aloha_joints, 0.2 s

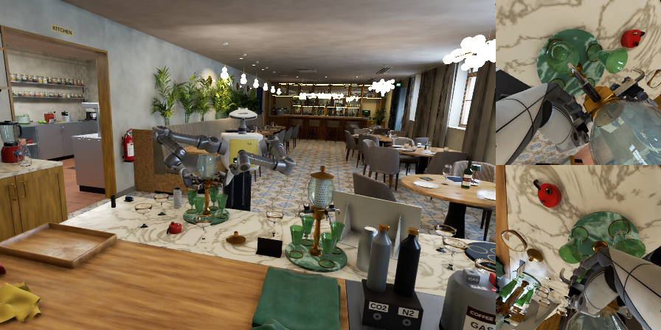R joints 59 101 -68 116 145 -35 124, 585 -361 234, 55 84 0, -6 4 -100, 25, tips 15 29 134, 29 69 136, 4 71 136, -11 47 60. L joints 75 15 -57 91 106 -64 136, 491 -282 231, -56 -83 -2, -5 0 100, 25, tips 15 -26 135, 26 -68 135, 10 -67 135, -11 -47 60. Torso joints 691. Base. Camera 2284 -481 702, -95 23 -21, 23 97 3
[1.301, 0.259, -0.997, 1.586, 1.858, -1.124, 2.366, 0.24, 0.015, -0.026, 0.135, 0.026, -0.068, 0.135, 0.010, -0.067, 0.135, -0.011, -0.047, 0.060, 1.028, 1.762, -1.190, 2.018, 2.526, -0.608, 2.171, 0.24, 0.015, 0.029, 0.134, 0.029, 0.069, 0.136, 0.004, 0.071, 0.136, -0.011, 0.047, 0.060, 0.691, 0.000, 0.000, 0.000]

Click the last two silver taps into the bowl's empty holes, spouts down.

[1.305, 0.256, -0.995, 1.575, 1.852, -1.118, 2.364, 0.10, 0.022, -0.076, 0.111, 0.022, -0.045, 0.126, 0.006, -0.045, 0.124, -0.011, -0.046, 0.061, 1.026, 1.769, -1.190, 2.037, 2.536, -0.612, 2.167, 0.10, 0.020, 0.076, 0.111, 0.022, 0.042, 0.125, 0.005, 0.047, 0.124, -0.011, 0.047, 0.060, 0.692, 0.000, 0.000, 0.000]
